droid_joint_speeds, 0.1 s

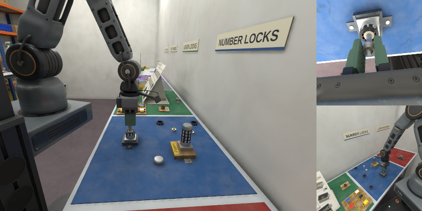R joints 78 20 136 0 24 -8, 122 -304 91, 0 1 -100, -94 -33 0, 19. Torso joints 529. Base. Camera -374 -503 338, 93 18 -32, 20 -98 5

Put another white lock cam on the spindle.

[0.00, 0.20, 0.00, 0.00, -0.20, 0.00, 1.00, 0.000, 0.000, 0.000, 0.00]
